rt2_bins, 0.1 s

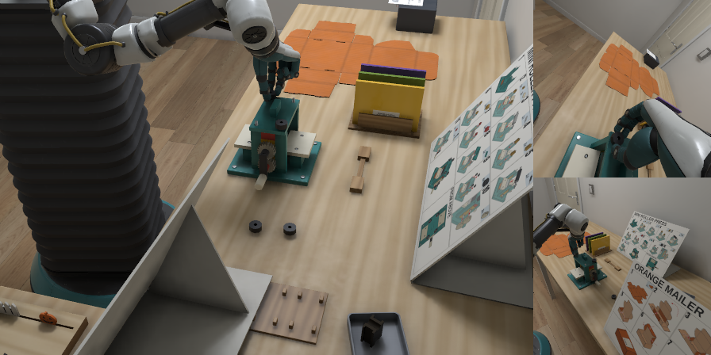R 510 -290 135, 0 -1 -100, 45 90 0, 16, tips 14 29 124, 24 61 126, 6 60 126, -10 40 66, -22 39 59. Base. Camera 522 -1341 720, -2 79 -61, 100 1 -1

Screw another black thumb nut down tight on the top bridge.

0 128 128 128 128 128 86 254 128 130 127 128 127 128 128 126 127 128 128 128 128 128 128 128 128 128
